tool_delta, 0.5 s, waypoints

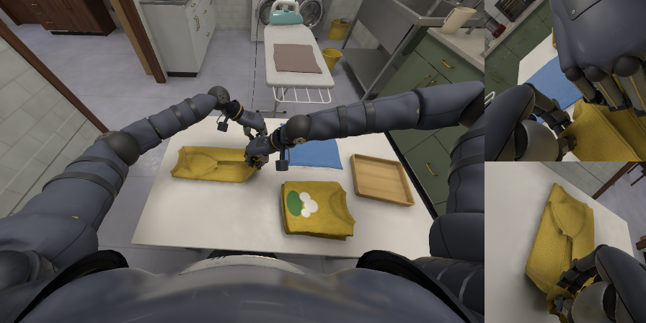R 53 501 309, 6 100 0, -94 6 33, 2, tips 16 43 122, 22 60 125, 4 60 125, -12 55 122, -28 57 109. L 54 501 425, 14 99 0, -99 14 5, 2, tips 16 -42 123, 20 -60 126, 4 -58 126, -13 -52 122, -28 -55 109. Base. Head 0 57. Camera 591, 0 84 54, 100 0 0

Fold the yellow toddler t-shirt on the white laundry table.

R507524474504499499498t502521490i499486495m500492497r500500500l500500500 L500523472506500500498t503477489i500518493m500508496r500500500l500500500 B500500500 E499500
